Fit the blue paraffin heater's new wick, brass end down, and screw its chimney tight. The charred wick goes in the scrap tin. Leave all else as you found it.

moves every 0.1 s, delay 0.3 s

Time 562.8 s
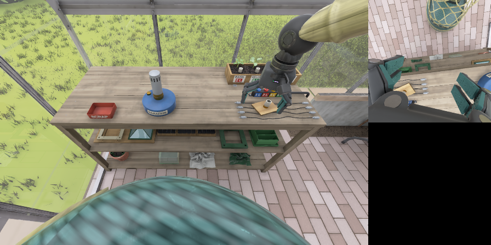C552 R574592347500600501410500543112e614465257

hold
B500500504
B500500514
B500500528
R498500501 B500500541
B500500553
R498500501 B500500562
B500500568
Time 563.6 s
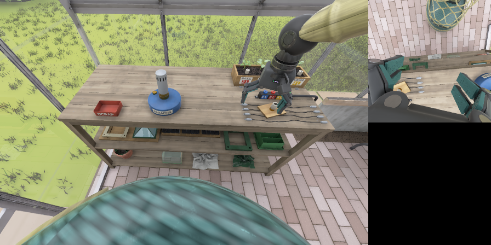C552 R574592347500600501410500543112e614465257

B500500573
B500500574
B500500572
B500500567
B500500560
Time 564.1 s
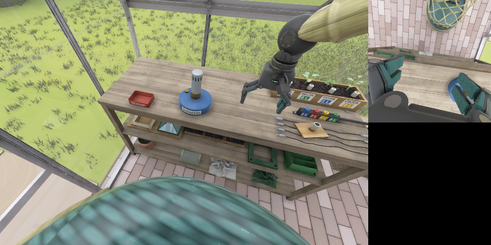C552 R573592347500600500410500543112e614465257

B500500551
B500500539
B500500526
R501500499 B500500512
R502500499
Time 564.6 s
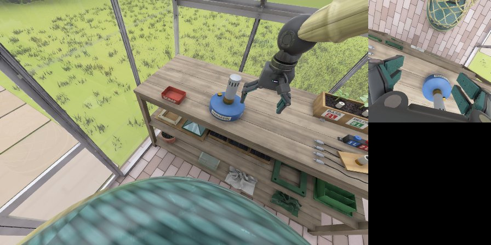C552 R573592347500600500410500543112e614465257

hold
hold
hold
R500501507500506500500
R501501514500514500500
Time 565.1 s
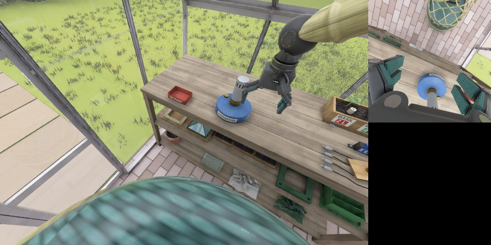C552 R574592347500600501410500543112e614465257

R501502525500523500500
R502504533500531500500e473499526
R503505541500539500500e468501532
R504505545500544500500e462502535
R504505547500545500500e459505536
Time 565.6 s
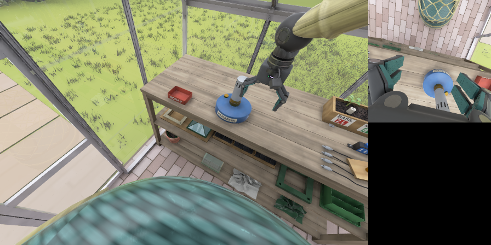C552 R575593357500600500429500570112e606464265

R503505547500546499500e459508536
R503505547501546499500e460511535
R504505548501545499500e461514535
R504505548501545500500e463518535
R504505547501545500500e465521534
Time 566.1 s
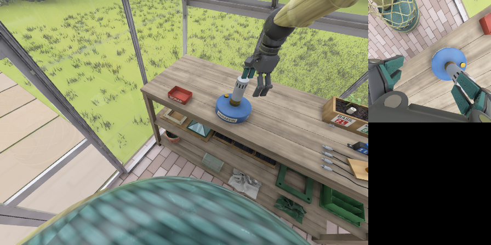C552 R577596382500600499507501600112e585468285

R503505542501540499500e470521530
R503504535501534499500
R503502525501525499500
R502501515501516500500
R501500507501507500500
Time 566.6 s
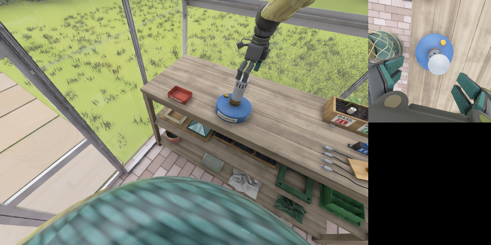C552 R579599406500600499576501565112e568479303

R500500502
hold
R500500499500500500500
R500500500
R500500500
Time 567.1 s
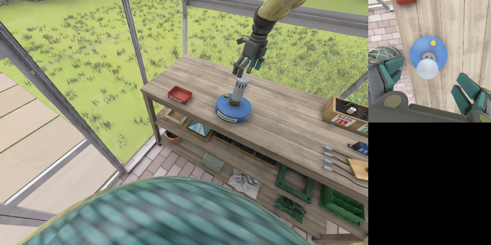C552 R580599410500600500584500554112e565482306

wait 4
R500509497500500500477
R499518495501500500466
R499527496
R500530498
R500527499e504511509
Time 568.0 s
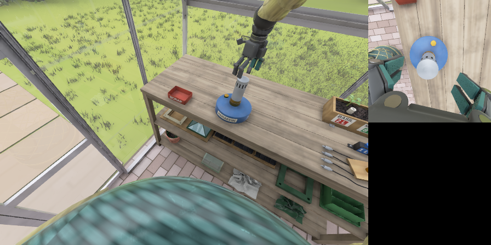C552 R580602409500600500584500554108e565482307

R500520499e505508507
R500510499
hold
R500500500
R500500500500500500467
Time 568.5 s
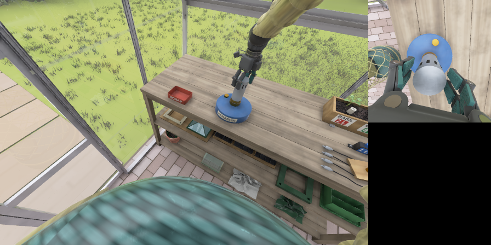C552 R580616408500600501584500554078e566487311

hold
hold
hold
hold
hold
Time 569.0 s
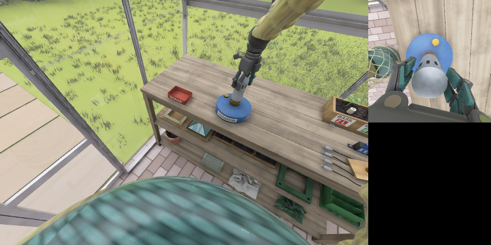C552 R580616408500600501584500554055e566487311

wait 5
R499499500
hold
hold
R500499500500488500500
R500499500500475500500
R499499500500460500500
R499499500500449500500e535503496
R499499500500445500500
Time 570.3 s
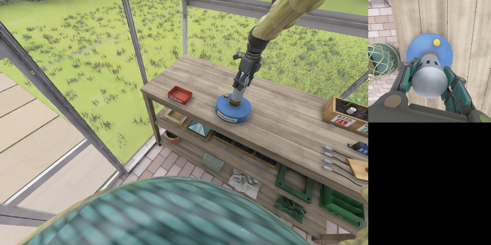C552 R580616408500600500574500567055e569487310

R499499499501445500500e540507495
R499499499500445501500
R499499499500445501500
R498499499500445501500e538513496
R498499499500445501500
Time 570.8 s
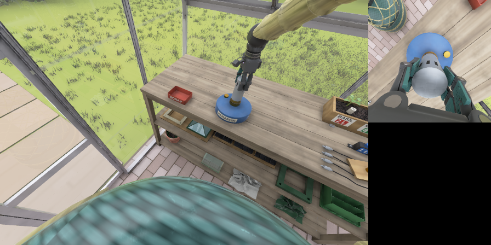C552 R580615408501600500482500598055e588490308

R498498499500445501500
R498498499500445501500e534518497
R498498499499445501500
R498498499499445501500e530520498
R498498499500445501500
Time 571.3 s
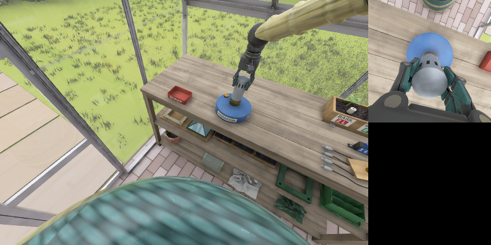C552 R580615408501600501406500534055e606498306

R498498499500445501500e526520498
R498498499500445501500
R498498499500445501500e522521498
R498498499500444500500
R498498499500445500500e518520499
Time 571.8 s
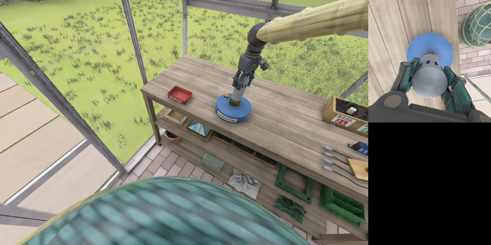C552 R580615408501600501423501436055e619508305

R498498499500446501500
R498498500500447501500
R498498500500447500500e513517500
R498498500500448500500
R498498500500448500500e511517500
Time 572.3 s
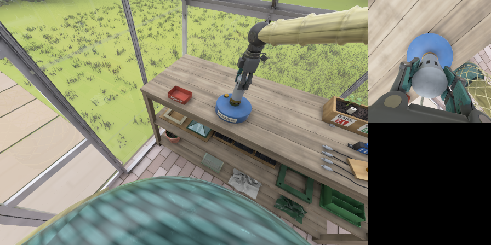C552 R580615408500600501516501401055e628518305

R498497500500447500500
R497497500500447500500e508516501
R497497500500448500500
R497497501500454500500
R496497501500464500519e503509502
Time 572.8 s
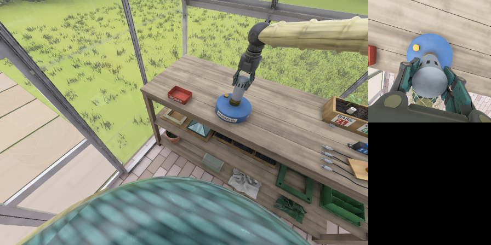C552 R580615408500600501591500459055e634527305

R496497501500477500500e503508501
R498499500e501504501
R501502499e501501499
hold
R500500499500507500500
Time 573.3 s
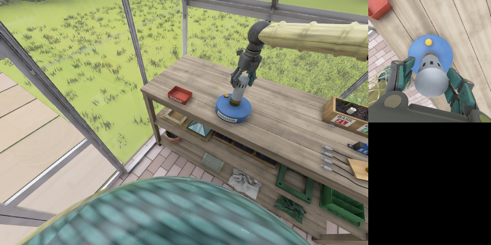C552 R580614409500600501599500514074e636532305

R499500500500518500500
R499500500500531500500e496492500
R500499500500543500500
R500499500500550500500e493487500
R499500500500552500500
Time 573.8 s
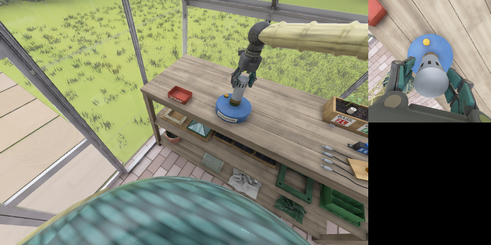C552 R580615408500600501599500488074e635529305

R499500500500553500500e491485500
R499499500500554501500
R500499499500554501500e490485500
R500499499500553500500
R500500500499553500500e487484501
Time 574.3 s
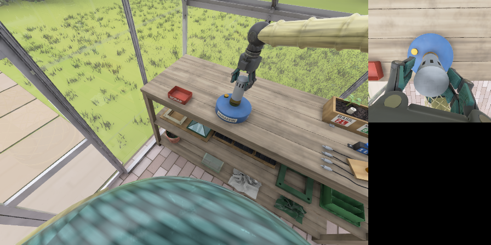C552 R580615408500600501545501411074e630521305

R500500500499553501500
R500500500500553500500e486483500
R500499500500554500500
R500499500500554500500
R499500500500553500500e480482501
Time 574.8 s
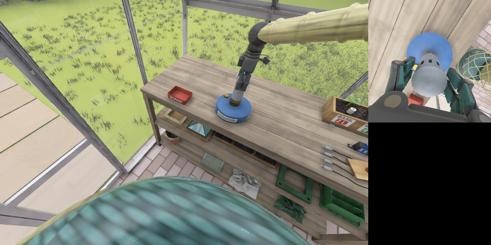C552 R580615408500600501448500415074e623512305

R499500500500553500500
R500500499500553500500e478482501
R501499500500554500500
R500499500500554500500
R500499500500547500500e477486502
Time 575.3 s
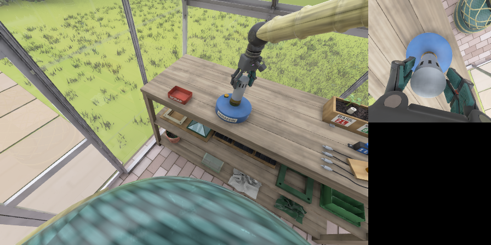C552 R580615408500600501400500499074e612502306

R500499500500536500500
R501500500500523501500
R500500500500510500500
hold
hold
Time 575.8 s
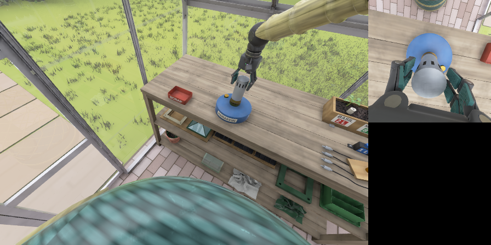C552 R580615408500600501428499569074e601495307

hold
R500500500499500500491
R500501500499500500471
hold
R499500501
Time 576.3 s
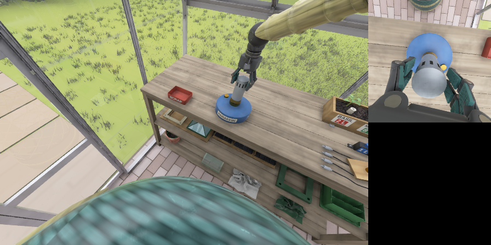C552 R580615409500600500429500571061e600495307

hold
R499500501500498500500
R499500501500488500500
R498500501500476500500
R498500501500463500500e521513499
R498500501500452500500
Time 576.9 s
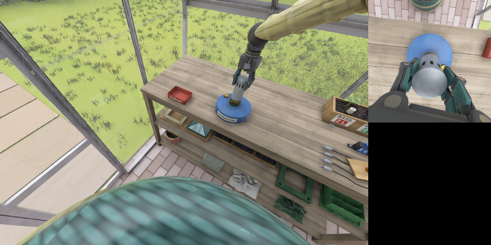C552 R580615409500600500427500568055e601496307

R498499501500447501500
R497499501500445501500e527520499
R497499501500445501500
R497499501500446501500e524521499
R497499501500445501500
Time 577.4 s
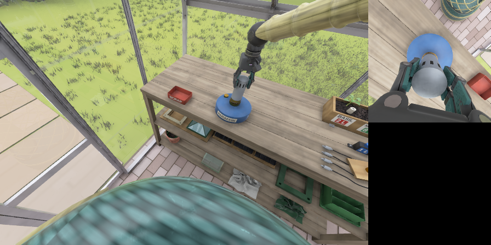C552 R580615408501600500401501485055e613503306

R497498501500445501500
R497498501500446502500e520521499
R497498501499446502500
R497497501499445501500e517522500
R497497501499445501500
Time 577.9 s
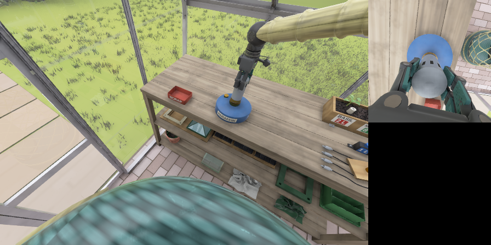C552 R580614408502600500452501412055e624513305

R497497501499446501500
R497496501499446501500e511517500
R497496501499445500500e510518501
R497496501499445500500e509516500
R497495501500447500500e507514501
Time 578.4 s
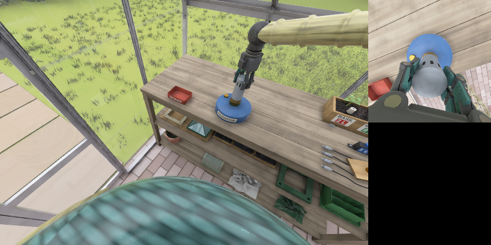C552 R580614408501600501549500413055e631523305

R497495501500449500500e506512501
R497495501500457500500e504509501
R498495500500468500500e503506500
R499498500500482500500
hold
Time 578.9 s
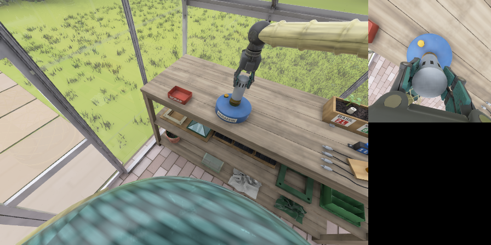C552 R580614409501600500600499492055e635530305

R500500500
hold
R500498499
R500491500
R500481500500501500500
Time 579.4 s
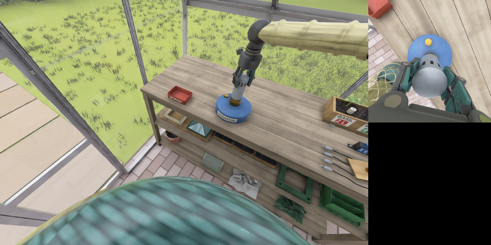C552 R580613409501600500599499514055e636531305

R499469500500509500500
R500461500500519500500e496481494
R511465501500530500500e499482492
R526475502500539500500e502484490
R542489504500544500500e507490488
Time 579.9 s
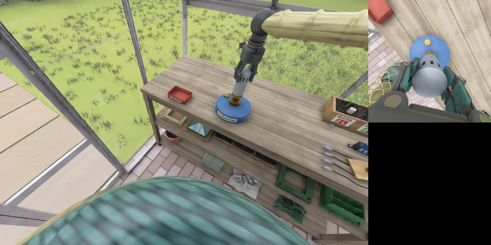C552 R580601409500600500600500500055e634524303

R554499506500546500500e510496488
R559505507500547500500e511500490
R559507507500548500500e509501492
R554513506500548500500e508503494
R547522505500547499500e506507498
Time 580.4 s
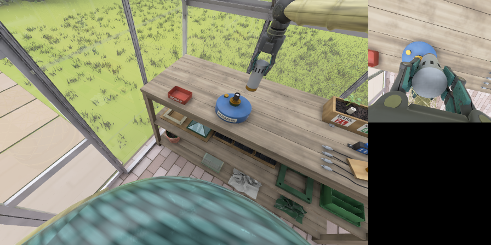C552 R603596411500600500568500426055e638520297

R535535504500544499500e504510502
R522546503500541499500e502514505
R510551501500536499500e500515508
R502551500500531499500e499516508
R499544500501525500500
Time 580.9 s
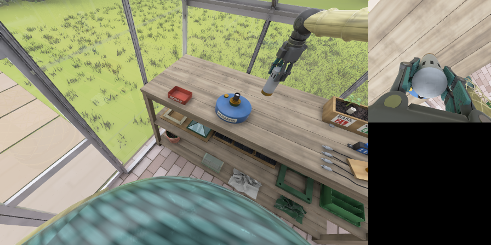C552 R627615413500600499481499402055e641525297

R499536500501520500500
R499525500500513500500
R498516499500507500500
R499510500
R500508499500501500500
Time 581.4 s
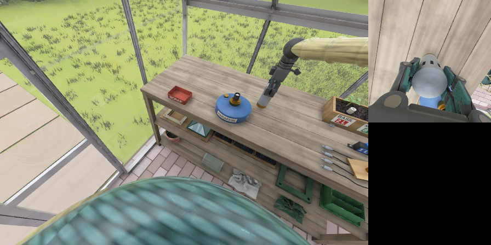C552 R627634413500600500447500415055e640533302

R499505500
R499502500
hold
hold
R500501500500500500523
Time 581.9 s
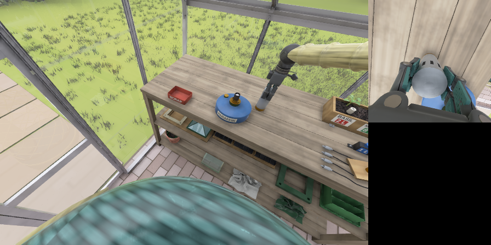C552 R627638413500600500444500417055e640534303

hold
hold
hold
R499495500
R499487500
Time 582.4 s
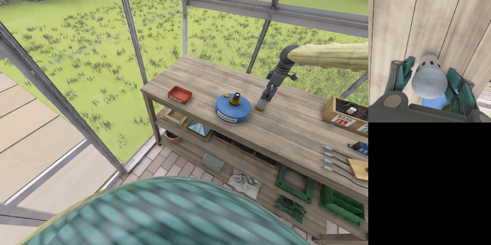C552 R627638413500600500444500417078e640534303

R500476500e501491496
R500465500e501486493
R494463499500500500497e498482493
R481469497e494481496
R466481496500500500493e491483500
